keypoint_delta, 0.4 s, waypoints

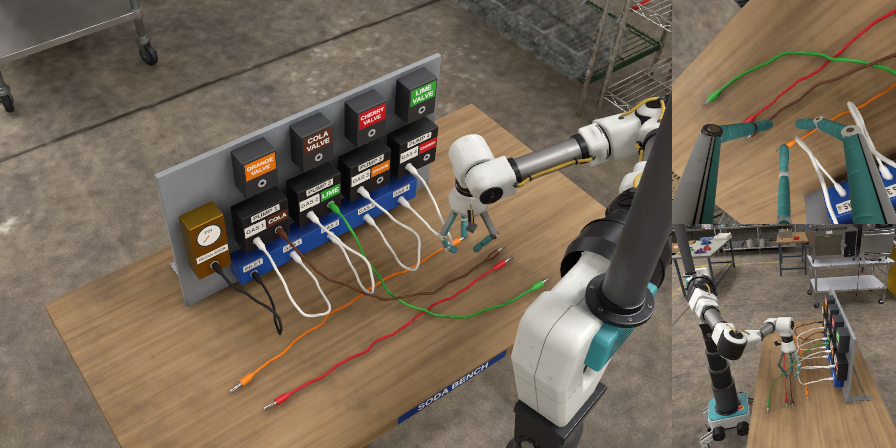R 278 1375 1235, 7 99 11, -85 0 52, 40, tips 0 -26 199, 23 13 199, -23 13 200. Base. Camera 1492, -1 73 69, 100 1 0

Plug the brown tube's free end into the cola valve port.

R589561575478502460490502490t500499500i500500499m500499500
